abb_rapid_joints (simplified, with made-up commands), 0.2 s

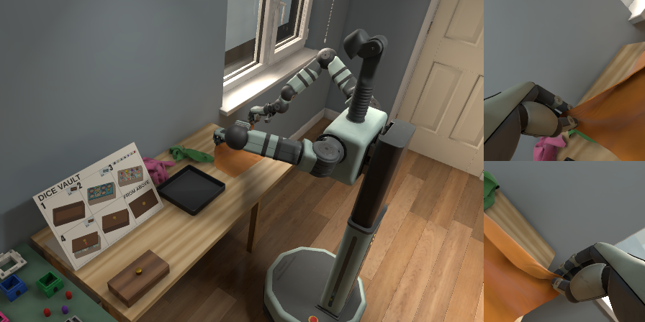R joints 121 23 36 110 32 37 -12, 577 -149 143, 26 2 -97, 97 -1 26, 0, tips 14 36 103, 17 48 105, 3 46 105, -11 43 102. L joints 101 30 60 104 30 47 -41, 602 87 139, 37 -5 -93, -92 13 -37, 0, tips 13 -35 105, 21 -42 105, 2 -37 105, -9 -36 47. Torso joints 734. Base. Camera -263 1276 1194, 41 -67 -62, -82 -57 8
T_ROB_R: MoveAbsJ [120.6,22.7,35.9,110.0,32.1,37.1,-11.8], v10, fine, tool0;
T_ROB_R: g_MoveTo 0.0;
T_ROB_R: Set_thumb [13.9,36.0,102.5];
T_ROB_R: Set_index [16.9,48.2,105.1];
T_ROB_R: Set_middle [2.9,46.3,104.6];
T_ROB_R: Set_ring [-10.9,42.6,102.4];
T_ROB_L: MoveAbsJ [101.0,29.8,59.9,103.6,30.2,47.3,-40.5], v10, fine, tool0;
T_ROB_L: g_MoveTo 0.0;
T_ROB_L: Set_thumb [12.9,-35.5,104.7];
T_ROB_L: Set_index [21.2,-41.8,105.5];
T_ROB_L: Set_middle [2.5,-37.1,105.0];
T_ROB_L: Set_ring [-8.8,-36.0,46.9];
Set_torso [734.3];
Set_base [0.0,0.0,0.0];

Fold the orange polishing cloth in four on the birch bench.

T_ROB_R: MoveAbsJ [117.8,21.8,35.0,106.3,29.2,36.9,-14.0], v100, fine, tool0;
T_ROB_R: Set_thumb [14.7,47.0,97.7];
T_ROB_R: Set_index [16.7,38.2,101.2];
T_ROB_R: Set_middle [3.3,42.1,102.5];
T_ROB_L: MoveAbsJ [99.2,28.1,58.0,99.2,25.7,45.9,-43.2], v100, fine, tool0;
T_ROB_L: Set_thumb [14.0,-50.7,98.5];
T_ROB_L: Set_index [17.2,-31.9,101.2];
T_ROB_L: Set_middle [4.4,-30.9,101.3];
T_ROB_L: Set_ring [-8.7,-36.1,46.8];
